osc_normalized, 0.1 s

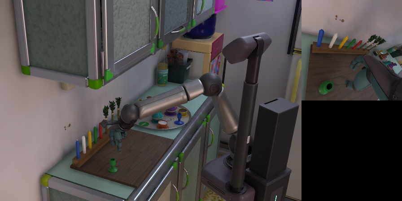R 368 473 100, 0 0 -100, 98 -19 0, 39, tips 15 20 124, 24 74 125, 6 74 125, -10 40 66, -22 39 60. Base. Camera -867 1236 976, 72 -55 -41, -60 -80 3

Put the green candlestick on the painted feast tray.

[-0.055, 0.057, -0.003, 0.000, 0.001, 0.007, 0.18, 0.000, 0.000, 0.000, 0.000, 0.000, 0.000, 0.000, 0.000, 0.000, 0.000, 0.000, 0.000, 0.000, 0.000, 0.000, 0.000, 0.000, 0.000]
